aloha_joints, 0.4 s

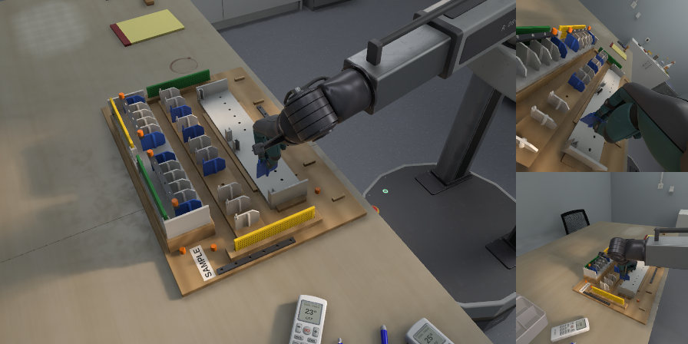R joints -8 84 152 -38 -90 100, 688 -31 111, 1 -2 -100, -1 -100 2, 2, tips 15 40 122, 24 55 121, 7 58 123, -8 28 69, -16 30 60. Torso joints 621. Base. Camera 1000 550 774, -31 -62 -73, -89 46 -1
[-0.132, 1.473, 0.152, -0.657, -1.575, 1.746, 0.02, 0.015, 0.040, 0.122, 0.024, 0.055, 0.121, 0.007, 0.058, 0.123, -0.008, 0.028, 0.069, -0.016, 0.030, 0.060, 0.621, 0.000, 0.000, 0.000]

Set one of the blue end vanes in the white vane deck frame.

[-0.185, 1.426, 0.125, -0.660, -1.582, 1.818, 0.00, 0.016, 0.048, 0.119, 0.023, 0.053, 0.120, 0.006, 0.052, 0.120, -0.008, 0.028, 0.064, -0.017, 0.031, 0.058, 0.621, 0.000, 0.000, 0.000]
